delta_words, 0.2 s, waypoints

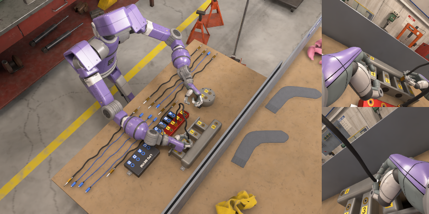R 122 1548 793, 75 38 53, 57 3 -82, 0, tips 18 38 105, 19 55 107, 7 44 63, -10 42 56. L 139 1525 995, -31 39 -87, -94 0 33, 13, tips 17 -27 107, 17 -67 107, 6 -43 74, -10 -40 66. Base. Camera 1639, -2 84 55, 100 3 0

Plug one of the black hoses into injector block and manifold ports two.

R right 1 down 11 tipaway 0t503525482i506475481m500500500r500500501 L right 0 open 1t500500500i500500500m500500500r500501500 B500500500
